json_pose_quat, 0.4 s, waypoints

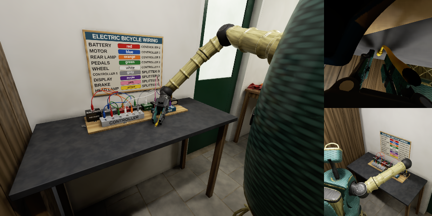R 652 -216 36, -32 81 -49, -93 -37 0, 30. Base. Camera 194 379 408, 54 -75 -37, -80 -59 3
{"arm": {"position": [0.652, -0.216, 0.036], "rotation": [0.285, -0.714, 0.484, 0.417], "gripper": 0.030}, "base": [0.000, 0.000, 0.000]}

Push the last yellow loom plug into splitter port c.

{"arm": {"position": [0.653, -0.216, 0.029], "rotation": [0.286, -0.714, 0.484, 0.416], "gripper": 0.019}}
